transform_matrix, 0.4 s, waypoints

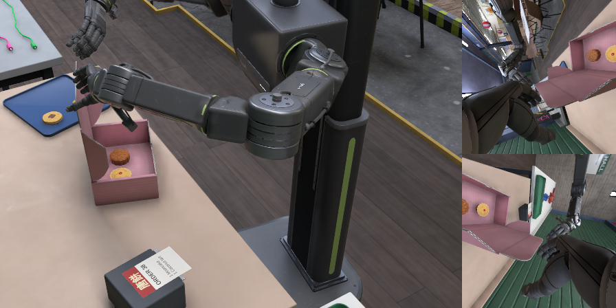R 513 -160 300, 82 19 -55, -20 98 4, 59, tips 13 3 105, 17 75 105, 3 75 105, -10 76 102, -23 77 91. L 552 52 300, 69 -47 -55, 54 84 -4, 56, tips 13 -5 105, 18 -74 106, 3 -74 105, -10 -74 102, -23 -76 91. Base. Camera 658 1143 986, -30 -72 -62, -93 38 0
right matrix: -0.543 -0.202 0.815 0.513 -0.080 0.979 0.189 -0.160 -0.836 0.038 -0.548 0.300; gripper: 0.059; thumb: 0.013 0.003 0.105; index: 0.017 0.075 0.105; middle: 0.003 0.075 0.105; ring: -0.010 0.076 0.102; little: -0.023 0.077 0.091
left matrix: -0.482 0.536 0.693 0.552 0.266 0.843 -0.468 0.052 -0.835 -0.041 -0.548 0.300; gripper: 0.056; thumb: 0.013 -0.005 0.105; index: 0.018 -0.074 0.106; middle: 0.003 -0.074 0.105; ring: -0.010 -0.074 0.102; little: -0.023 -0.076 0.091
base: 0.000 0.000 0.000

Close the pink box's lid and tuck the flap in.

right matrix: -0.543 -0.186 0.819 0.548 -0.064 0.982 0.180 -0.169 -0.837 0.045 -0.545 0.296; gripper: 0.060; index: 0.018 0.075 0.105; little: -0.024 0.077 0.091
left matrix: -0.478 0.552 0.684 0.591 0.275 0.833 -0.480 0.043 -0.834 -0.042 -0.550 0.295; thumb: 0.013 -0.006 0.105; ring: -0.010 -0.075 0.102; little: -0.024 -0.077 0.092
